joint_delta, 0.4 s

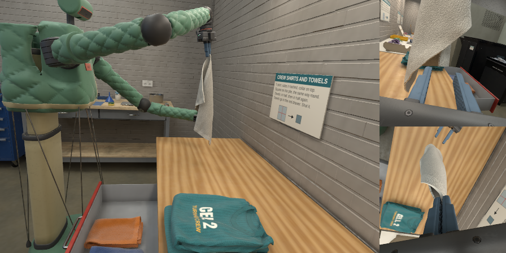R joints 102 34 -79 93 92 -103 114, 839 -120 1473, 17 0 -99, 81 57 14, 2. L joints 45 23 -49 68 140 -75 -92, 850 2 1055, -26 -96 8, -97 26 0, 36. Torso joints 873. Base. Camera 542 -1461 1387, 16 96 -24, 99 -14 7

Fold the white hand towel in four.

R500500500500500500501498 B500500500
